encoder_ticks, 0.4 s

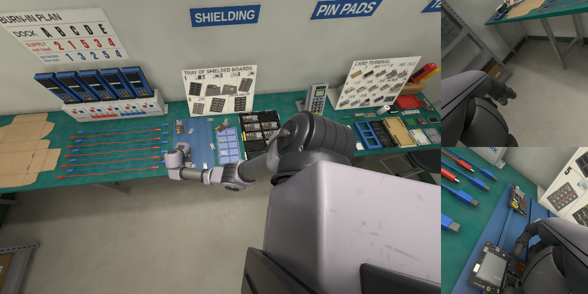R joints 15 -2 53 -42 -68 97, 482 -350 7, 0 0 -100, 18 -98 0, 26, tips 16 19 109, 24 76 109, 5 44 72, -11 40 64, -27 38 57. L joints -43 43 134 9 -52 37, 299 359 194, 0 0 -100, -100 0 0, 96, tips 15 12 123, 26 -105 124, 5 -106 125, -16 -106 122, -40 -102 103. Torso joints 614. Base. Head -76 66. Camera 175 -58 900, 10 -40 -91, -97 -24 0
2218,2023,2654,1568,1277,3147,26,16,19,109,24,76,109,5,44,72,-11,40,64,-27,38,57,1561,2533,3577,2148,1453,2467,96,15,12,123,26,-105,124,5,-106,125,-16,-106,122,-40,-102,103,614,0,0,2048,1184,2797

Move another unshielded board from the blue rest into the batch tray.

2204,2021,2721,1579,1238,3110,11,16,23,108,24,72,109,5,44,67,-11,40,60,-27,38,55,1561,2533,3577,2147,1453,2467,96,15,12,123,26,-105,124,5,-106,125,-16,-106,122,-40,-102,103,614,0,0,2048,1184,2797
